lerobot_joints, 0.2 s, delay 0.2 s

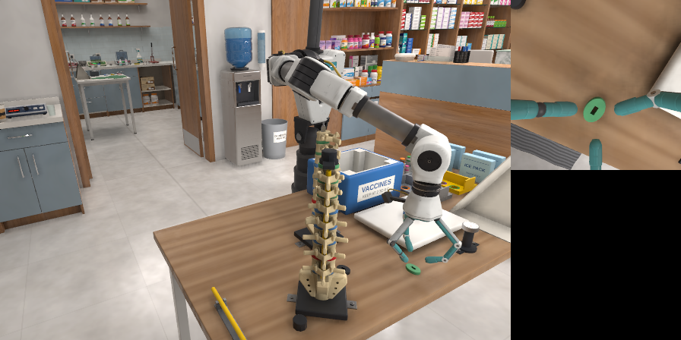R joints 99 30 -124 62 110 -64 -56, 730 -322 15, 0 0 -100, 14 99 0, 48, tips 0 -30 168, 26 15 167, -26 15 167. Torso joints 295. Base. Camera 1113 -1048 566, -77 52 -36, 57 82 -3
{"j1.pos": 99.3, "j2.pos": 30.3, "j3.pos": -124.2, "j4.pos": 61.8, "j5.pos": 110.0, "j6.pos": -64.3, "j7.pos": -56.3, "grip.pos": 27, "thumb_x.pos": 0.0, "thumb_y.pos": -30.4, "thumb_z.pos": 167.6, "index_x.pos": 26.2, "index_y.pos": 15.2, "index_z.pos": 167.3, "middle_x.pos": -26.2, "middle_y.pos": 14.9, "middle_z.pos": 167.1, "t1.pos": 295.3, "forward.pos": 0.0, "left.pos": 0.0, "turn_left.pos": 0.0}

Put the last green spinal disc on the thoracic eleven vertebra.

{"j1.pos": 95.7, "j2.pos": 28.3, "j3.pos": -123.6, "j4.pos": 57.7, "j5.pos": 109.5, "j6.pos": -63.2, "j7.pos": -55.9, "grip.pos": 22, "thumb_x.pos": 0.0, "thumb_y.pos": -25.4, "thumb_z.pos": 167.6, "index_x.pos": 22.2, "index_y.pos": 12.2, "index_z.pos": 167.3, "middle_x.pos": -22.2, "middle_y.pos": 12.9, "middle_z.pos": 167.1, "t1.pos": 295.2, "forward.pos": -0.1, "left.pos": 0.0, "turn_left.pos": 0.0}
